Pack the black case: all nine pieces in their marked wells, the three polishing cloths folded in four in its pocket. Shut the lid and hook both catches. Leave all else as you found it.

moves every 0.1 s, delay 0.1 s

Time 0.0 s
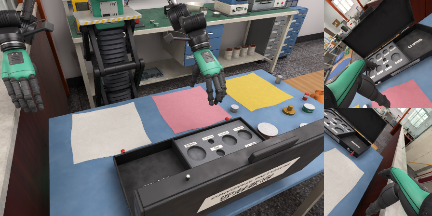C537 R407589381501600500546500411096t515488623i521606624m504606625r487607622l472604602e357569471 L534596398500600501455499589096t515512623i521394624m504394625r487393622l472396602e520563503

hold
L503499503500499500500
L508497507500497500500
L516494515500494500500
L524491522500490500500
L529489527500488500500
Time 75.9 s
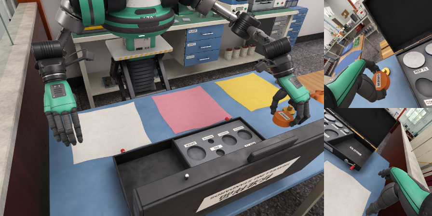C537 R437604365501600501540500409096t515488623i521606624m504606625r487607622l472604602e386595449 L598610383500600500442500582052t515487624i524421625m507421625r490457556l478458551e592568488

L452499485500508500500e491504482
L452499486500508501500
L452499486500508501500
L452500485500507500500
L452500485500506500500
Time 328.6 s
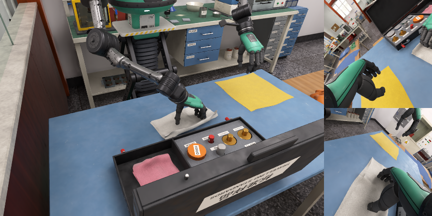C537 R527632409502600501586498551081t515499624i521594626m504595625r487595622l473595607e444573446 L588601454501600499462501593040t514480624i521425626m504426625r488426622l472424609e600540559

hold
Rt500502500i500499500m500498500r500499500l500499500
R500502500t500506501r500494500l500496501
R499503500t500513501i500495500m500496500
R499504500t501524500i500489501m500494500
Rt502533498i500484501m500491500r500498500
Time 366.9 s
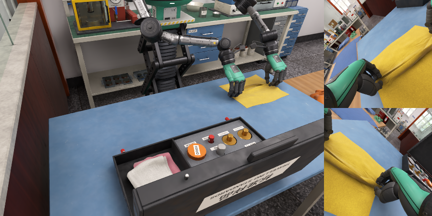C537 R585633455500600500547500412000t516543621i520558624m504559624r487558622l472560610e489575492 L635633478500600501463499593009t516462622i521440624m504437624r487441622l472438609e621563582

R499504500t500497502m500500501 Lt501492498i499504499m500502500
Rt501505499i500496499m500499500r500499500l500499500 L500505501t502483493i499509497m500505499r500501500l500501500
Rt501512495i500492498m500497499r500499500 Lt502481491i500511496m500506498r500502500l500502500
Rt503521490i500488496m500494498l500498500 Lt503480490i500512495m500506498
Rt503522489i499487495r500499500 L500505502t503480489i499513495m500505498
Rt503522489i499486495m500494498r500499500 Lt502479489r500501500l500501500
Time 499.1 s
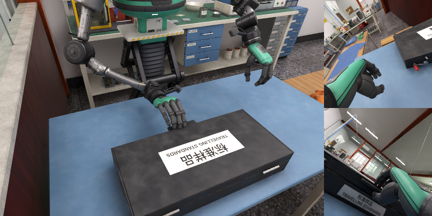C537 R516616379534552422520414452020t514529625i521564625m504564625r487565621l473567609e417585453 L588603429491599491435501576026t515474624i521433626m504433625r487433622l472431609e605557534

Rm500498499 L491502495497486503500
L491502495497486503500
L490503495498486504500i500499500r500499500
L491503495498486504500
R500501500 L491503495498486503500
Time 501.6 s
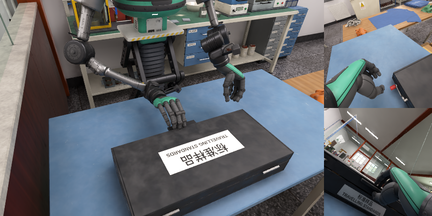C537 R516616379535552422520414452020t514529625i521564626m504564625r487565621l473567609e417585453 L567613413496591458408480465028t515474624i521432626m504432625r487431622l472430609e569585504

Ri499498499 L494507494498492502500
L494508494499492502500
L495508494499493502500
L496507495499495501500
Rm499498499 L496507495
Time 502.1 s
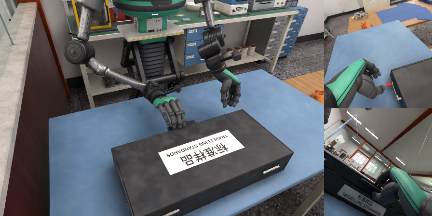C537 R516616379534552422520414452020t514529625i520564625m504564625r487565621l473567609e417585453 L564617410499589455415475453028t515474624i521432626m504432625r487431622l472430609e563586500

L497507496
Ri501499500 L498506496
L498505497
L498505497
Rm501498500 L499504498
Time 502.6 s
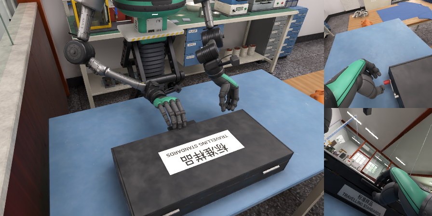C537 R516616379535552422520414452020t514529625i521564625m503564625r487565621l473567609e417585453 L563620408500589455416476452028t515474624i521432626m504432625r487431622l472430609e560586498

L500503499
L500502499
L500502499
Rm500498499 L500501499
hold
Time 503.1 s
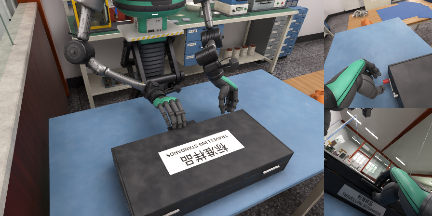C537 R516616379534552422520414452020t514529625i521564625m504564626r487565621l473567609e417585453 L562622407500589455416476452028t515474624i521432626m504432625r487431622l472430609e560586498

hold
L500501500r500501500
L500502499
L500504498t500499500m500501500
L500504497
Ri499498500 L500505497t500500501i500501500l500501500
L500505497t500499500
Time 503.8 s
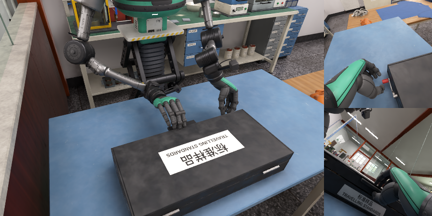C537 R516616379534552422520414452020t514529625i521564625m504564625r487565621l473567609e417585453 L562623407500589455416475452027t515474624i521432626m504433625r487432622l472430609e559586497

L500505497
L500505497r500501500
L500505497
L500505498
Ri501499500 L500505497
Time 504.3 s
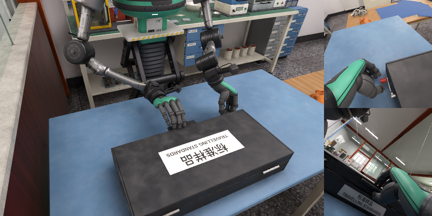C537 R516616379535552422520414452020t514529625i520564626m504564625r487565621l473567609e417585453 L562626405500589455416476452025t515473624i521433626m504433625r487432622l472431609e559586497

L500505497m500501500
L500505497e503498498
L500505498500500501500
Ri500499499 L501505498
L500504498
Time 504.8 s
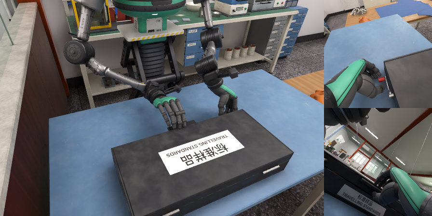C537 R516616379535552422520414452020t514529625i521564626m504564625r487565621l473567609e417585453 L562629404499589455416475452025t515473624i521433626m504434625r487433622l472431609e559585495

L500502498
hold
hold
Li500502500m500501500r500502500l500502500
Lt500496500i500506500m500505500r500506500l500505500
Ri499498500 Ll500506500
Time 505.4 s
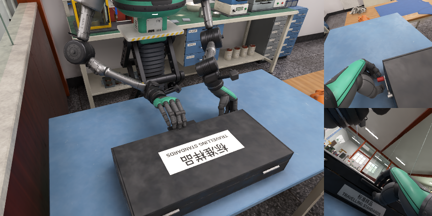C537 R516616379534552422520414452020t514529625i521564625m504564625r487565621l473567609e417585453 L562630403499589455416475452024t515473624i521434626m504434625r487433622l472431609e559585495

Lt500496500i500506500m500505500r500506500l501506500
Lt500496500i500506500m500505500r500506500l501506500
Lt500496500i500506500m500505500r500506500l500506500
Lt500496500i500507499m500505500r500506500l500506500
Lt500496500i500501499m500505500r500506500l500506500
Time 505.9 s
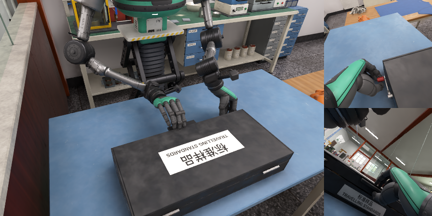C537 R516616379534552422520414452020t514529625i520564625m504564625r487565621l473567609e417585453 L563630403499589455416475452009t515466624i521442626m504442625r487443622l472441609e559585495

Lt500496500m500505500l500505500
Ri501499500 Lt500501500m500505500
Lt500495498i500507498m500500499r500503500l500503500
Lt501488496i500512497m500501498
Lt502480492i499514495m500502497
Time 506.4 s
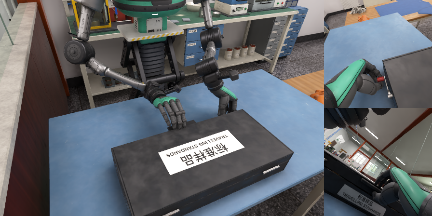C537 R516616379535552422520414452020t514529625i521564626m504564625r487565621l473567609e417585453 L562630403499589455416475452005t515465624i521442626m504448625r487449622l472447610e559585495

Lt502482493
Lt502482493i499513495
Rm500498500 Lt502485494m500501500
Lt502486495
Ri499498499
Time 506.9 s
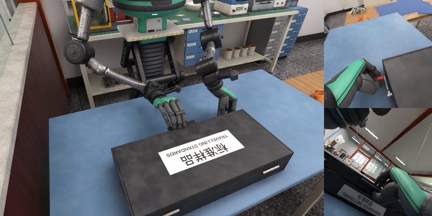C537 R516616379535552422520414452020t514529625i521564625m504564626r487565621l473567609e417585453 L562630403499589455416475452000t515459623i522446625m504450623r487451622l472449610e558585495

Ll500501500
Lm500501500r500501500
L502498500501500498500
Rm500498499 L501496500501500497500
Ri500499500 L500494500502500496500
L500493500502500496500
L500493500502500495500
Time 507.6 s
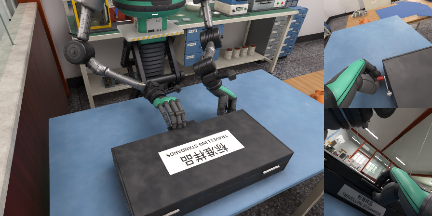C537 R516616379535552422520414452020t514529625i521564625m504564625r487565621l473567609e417585453 L562629403502590457415479452000t515459623i522447625m504451623r487452622l472449610e558585494

L499493499501500495500t502485494i498511496
L499493499501500496500t503485494
L498494499502500496500
Ri501499500 L498494499502500496500m500501500
L498493499502500496500l500501500
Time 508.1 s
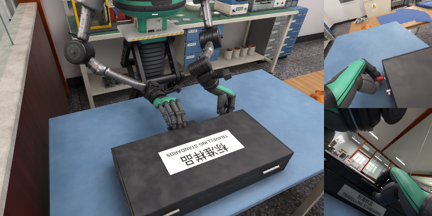C537 R516616379535552422520414452020t514529625i521564625m504564625r487565621l473567609e417585453 L561626403509591460414487451000t515459623i520448625m504450623r487452622l472449610e557584491

L497493499502500496500
L497494499501500495500
L497494499501500495500
L497494499502500496500
L496494499502500496500t503485494r500501500
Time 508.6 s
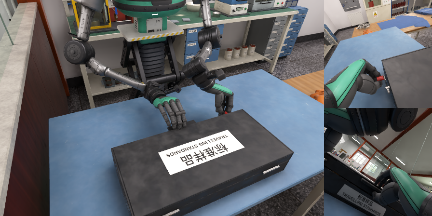C537 R516616379535552422520414452020t514529625i522564625m504564625r487565621l473567609e417585453 L559624402516591463413495451000t515459623i520448625m504451623r487452622l472450610e555582488

L496494498501500496500
Ri499499500 L496494498501500496500
Ri499499500 L495494498502500496500
Ri499499499 L495495498502500496500
L495495498501500496500
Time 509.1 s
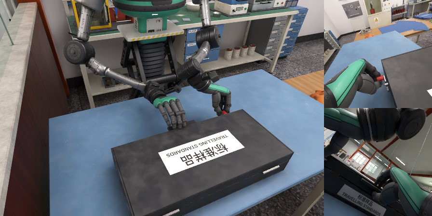C537 R516616379534552422520414452020t514529625i521564625m504564625r487565621l473567609e417585453 L557623401524591466413504451000t515459623i520449625m504451623r487452622l472450610e552580484

L494495498501500496500
L494495498502500496500e499494491
L493496498502500496500i500510496m500501499e501493490
L493496498501501496500t503487495i500512495e500493491
R499500500500500500500 L500499500499500502500i499513495e499502504
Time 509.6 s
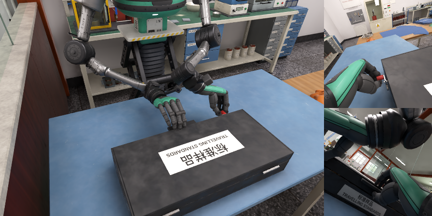C537 R516616379534552422520414452020t514529625i520564625m504564625r487565621l473567609e417585453 L556622400531590469414513451000t515457622i521446626m504450623r487452622l472450610e551578480

Ri501498500 L502499501
hold
R500500500
Ri500499500m500499500
hold
L499499500
R500501500 L498499499501500499500
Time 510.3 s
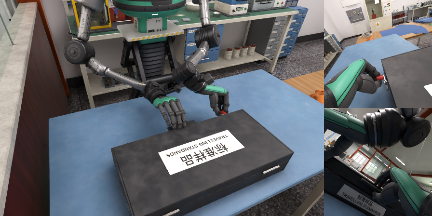C537 R516616379534552422520414452020t514529625i521564625m504564625r487565621l473567609e417585453 L556622400528591468413509451000t514457622i520447625m504450623r487452622l472450610e551579481

R500502500 L497498499e502496495
R500503500 L496498499500501498500e504495495
R500503500 L496498498i500514494e503496495
L495497498501500499500e501496495
L494497498501500499500t503489496i500515494e501496494
